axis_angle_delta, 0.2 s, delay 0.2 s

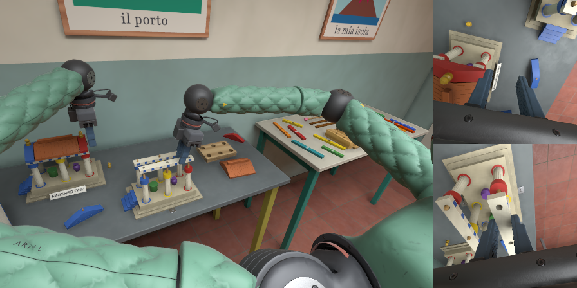R 590 344 179, -7 25 -97, -96 -29 0, 21. L 675 626 212, 0 0 -100, -96 -29 0, 36. Camera -58 411 651, 82 -23 -53, -21 -97 9

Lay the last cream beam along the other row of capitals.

right position: 0.1 0.0 -0.8; rotation: 0.40 0.80 -0.45 0.1; gripper: 0.0
left position: 0.0 0.0 0.0
